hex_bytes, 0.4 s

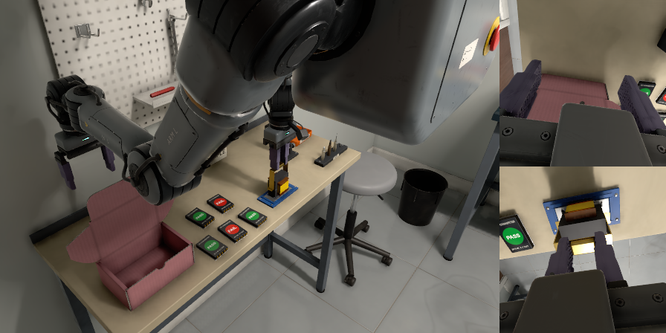R 88 611 948, 0 100 0, 66 0 75, 29. L -388 524 759, 0 100 0, 66 0 75, 94. Base. Camera 732, 0 55 83, 100 0 0

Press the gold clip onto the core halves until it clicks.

803800951800800800FFF800800800800800800000800800800
